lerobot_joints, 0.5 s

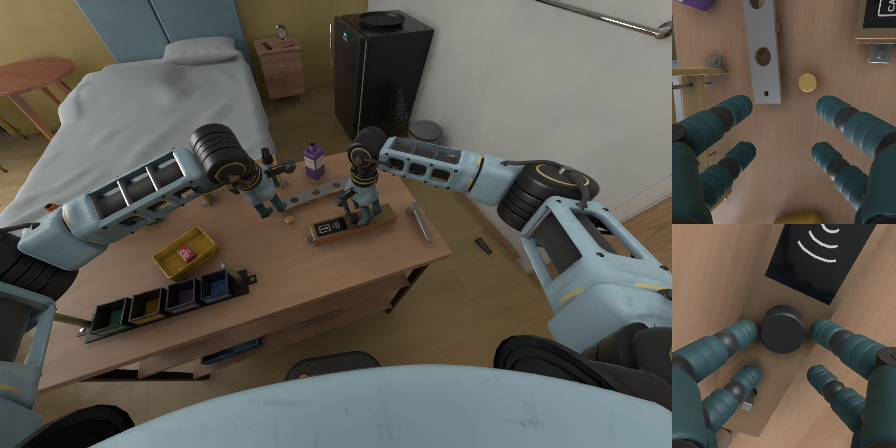R joints 74 33 -85 88 -103 86 -160, 507 -130 54, 0 0 -100, 82 57 0, 34, tips 18 -25 131, 19 25 131, -19 25 131, -19 -25 131. L joints 69 40 -70 112 -123 85 -102, 517 93 150, 42 -13 -90, -90 -21 -38, 41, tips 19 28 131, 19 -28 131, -19 -28 131, -19 28 131. Torso joints 678. Base. Camera 126 -10 567, 57 -8 -82, -14 -99 0
{"right_j1.pos": 74.4, "right_j2.pos": 32.9, "right_j3.pos": -85.0, "right_j4.pos": 87.8, "right_j5.pos": -102.9, "right_j6.pos": 86.1, "right_j7.pos": -160.2, "right_grip.pos": 30, "right_thumb_x.pos": 18.3, "right_thumb_y.pos": -25.0, "right_thumb_z.pos": 130.6, "right_index_x.pos": 18.6, "right_index_y.pos": 24.7, "right_index_z.pos": 130.8, "right_middle_x.pos": -18.6, "right_middle_y.pos": 24.7, "right_middle_z.pos": 131.3, "right_ring_x.pos": -18.6, "right_ring_y.pos": -25.1, "right_ring_z.pos": 131.3, "left_j1.pos": 68.8, "left_j2.pos": 39.6, "left_j3.pos": -69.7, "left_j4.pos": 112.1, "left_j5.pos": -122.7, "left_j6.pos": 84.9, "left_j7.pos": -102.4, "left_grip.pos": 36, "left_thumb_x.pos": 18.6, "left_thumb_y.pos": 28.5, "left_thumb_z.pos": 131.2, "left_index_x.pos": 18.6, "left_index_y.pos": -28.4, "left_index_z.pos": 131.0, "left_middle_x.pos": -18.6, "left_middle_y.pos": -28.4, "left_middle_z.pos": 130.8, "left_ring_x.pos": -18.6, "left_ring_y.pos": 28.2, "left_ring_z.pos": 130.9, "t1.pos": 678.3, "forward.pos": 0.0, "left.pos": 0.0, "turn_left.pos": 0.0}

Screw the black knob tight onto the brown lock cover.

{"right_j1.pos": 73.6, "right_j2.pos": 33.9, "right_j3.pos": -84.1, "right_j4.pos": 89.6, "right_j5.pos": -103.7, "right_j6.pos": 86.5, "right_j7.pos": -144.1, "right_grip.pos": 13, "right_thumb_x.pos": 18.2, "right_thumb_y.pos": -10.4, "right_thumb_z.pos": 127.7, "right_index_x.pos": 18.6, "right_index_y.pos": 9.0, "right_index_z.pos": 126.5, "right_middle_x.pos": -18.6, "right_middle_y.pos": 8.5, "right_middle_z.pos": 126.2, "right_ring_x.pos": -18.6, "right_ring_y.pos": -7.9, "right_ring_z.pos": 126.3, "left_j1.pos": 68.8, "left_j2.pos": 39.6, "left_j3.pos": -69.7, "left_j4.pos": 112.1, "left_j5.pos": -122.7, "left_j6.pos": 84.9, "left_j7.pos": -102.3, "left_grip.pos": 37, "left_thumb_x.pos": 18.6, "left_thumb_y.pos": 28.4, "left_thumb_z.pos": 130.4, "left_index_x.pos": 18.6, "left_index_y.pos": -28.2, "left_index_z.pos": 130.8, "left_middle_x.pos": -18.6, "left_middle_y.pos": -28.1, "left_middle_z.pos": 130.8, "left_ring_x.pos": -18.6, "left_ring_y.pos": 28.2, "left_ring_z.pos": 130.8, "t1.pos": 678.3, "forward.pos": 0.1, "left.pos": -0.1, "turn_left.pos": 0.0}
